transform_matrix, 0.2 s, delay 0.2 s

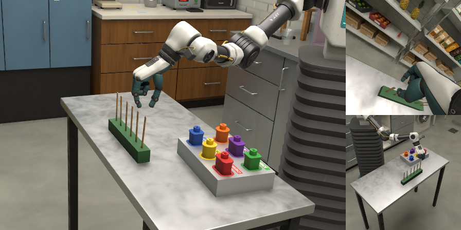R 554 -594 185, 2 -2 -100, 54 -84 3, 11, tips 15 29 124, 16 65 126, 6 44 74, -10 40 66, -21 39 59. Base. Camera 1759 -248 641, -91 -20 -36, -24 97 7
matrix: 0.839 0.543 0.017 0.554 0.543 -0.839 -0.024 -0.594 0.001 0.030 -1.000 0.185; gripper: 0.011; thumb: 0.015 0.029 0.124; index: 0.016 0.065 0.126; middle: 0.006 0.044 0.074; ring: -0.010 0.040 0.066; little: -0.021 0.039 0.059
base: 0.000 0.000 0.000

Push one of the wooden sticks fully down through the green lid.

matrix: 0.844 0.536 0.015 0.554 0.536 -0.844 -0.023 -0.594 0.001 0.028 -1.000 0.172; thumb: 0.015 0.028 0.124; index: 0.015 0.065 0.126; ring: -0.010 0.041 0.066
